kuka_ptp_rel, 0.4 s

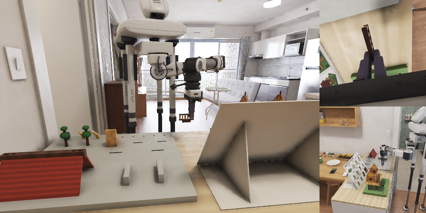R joints -73 97 88 134 -96 -86 45, 583 34 136, 0 0 -100, -96 27 0, 7. Torso joints 682. Base. Camera 1195 -348 344, -91 34 -23, 35 94 -1

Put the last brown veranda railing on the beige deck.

PTP_REL {A1 -10.63, A2 0.34, A3 -2.28, A4 -8.37, A5 -1.99, A6 -2.56, A7 18.73}
GRIP(0.0)
SET_torso({t1 -0.8})
